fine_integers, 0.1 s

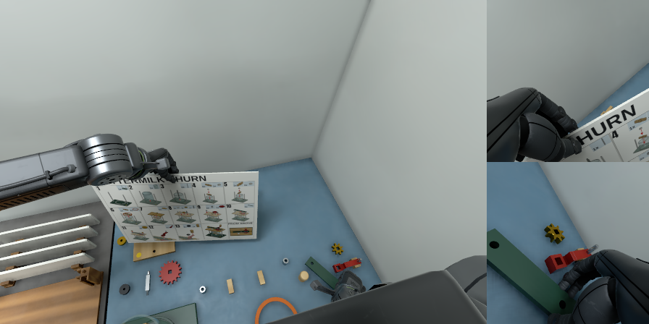R 182 -339 22, -1 -1 -100, 53 -85 0, 27, tips 13 19 105, 21 58 106, 5 58 105, -9 36 47, -18 35 43. L 480 69 342, -13 -24 -96, -98 18 9, 0, tips 12 -33 105, 20 -44 105, 5 -44 104, -8 -36 47, -18 -35 42. Base. Camera 125 -19 811, 60 -15 -79, -25 -97 0
18236,-33868,2178,30165,8579,-265,2705,1333,1868,10456,2054,5833,10579,541,5833,10545,-866,3622,4728,-1832,3509,4292,47975,6892,34182,18526,-22050,1479,0,1187,-3312,10493,2006,-4397,10545,459,-4439,10420,-816,-3569,4729,-1836,-3516,4248,0,0,0

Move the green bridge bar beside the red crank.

18219,-33845,1379,30165,8575,-266,1242,1373,3266,10107,1945,5029,10374,523,5150,10312,-893,3564,4695,-1788,3431,4353,47989,6892,34261,18528,-22052,1482,0,1388,-4626,10080,1813,-3650,10245,425,-3735,10009,-829,-3496,4805,-1810,-3519,4237,-9,0,-2
